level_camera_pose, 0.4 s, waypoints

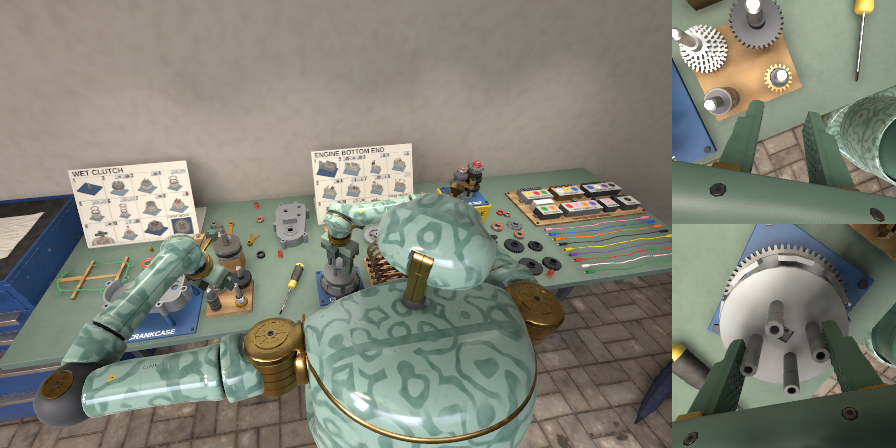R 7 758 648, 1 100 2, 80 1 -60, 61. L -318 694 529, 14 94 31, 90 0 -43, 33. Base. Camera 865, 0 67 75, 100 1 0
R502690412501600502580501440061 L420673382514594531590500457033 B500500500

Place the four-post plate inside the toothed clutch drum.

R502692412502600502580500440050
